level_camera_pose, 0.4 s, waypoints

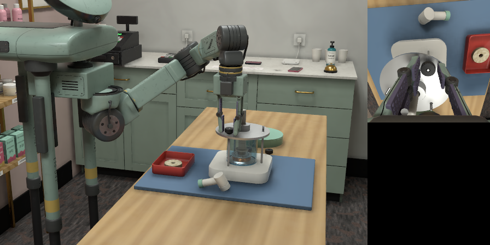R 129 397 1329, 1 100 1, -94 0 34, 31. Base. Camera 564, 0 28 96, 100 0 0
R532599582501600501406500534031 B500500500

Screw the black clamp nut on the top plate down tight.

R532599582501600501406500534015
